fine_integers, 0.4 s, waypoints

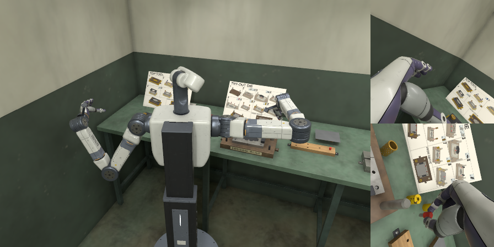R 437 -578 197, 10 -37 -92, 96 27 0, 2, tips 15 35 124, 16 59 125, 7 45 63, -11 43 56, -22 42 51. L 269 519 355, 84 -49 -23, -54 -79 -28, 96, tips 15 12 123, 21 -106 124, 4 -106 125, -13 -107 122, -28 -104 102. Base. Camera -1170 -144 1075, 86 9 -50, 9 -100 -3
43654,-57824,19729,17018,22363,-3440,168,1524,3518,12384,1593,5879,12516,674,4493,6268,-1050,4260,5574,-2189,4197,5058,26855,51868,35472,21627,-9418,18451,9600,1500,1196,12309,2111,-10564,12424,396,-10619,12530,-1257,-10691,12154,-2816,-10437,10222,0,0,0

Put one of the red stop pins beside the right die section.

45724,-48295,18677,15949,23098,-3134,0,1615,4248,12182,1655,5263,12266,670,4493,6255,-1022,4251,5580,-2138,4161,5113,26843,51868,35469,21619,-9418,18454,9600,1500,1195,12310,2112,-10563,12425,396,-10616,12531,-1257,-10692,12154,-2816,-10436,10223,1,1,4
